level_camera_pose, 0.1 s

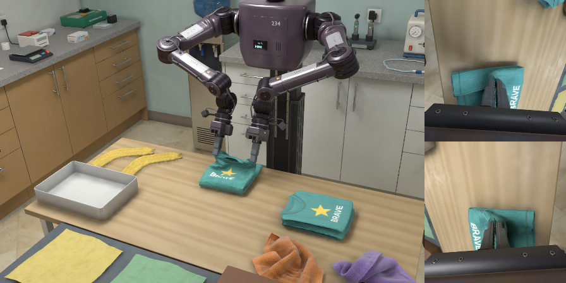R -31 904 1582, -23 87 -44, 40 50 77, 3. L 109 903 1514, -23 87 -44, -41 -50 -77, 3. Base. Camera 985, -2 47 88, 100 5 0
R492726645477587456540550577003 L527726629477587456459450423003 B500500500

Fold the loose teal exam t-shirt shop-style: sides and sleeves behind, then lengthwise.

R492726646477587456540549577004 L528726629477587456459451423003
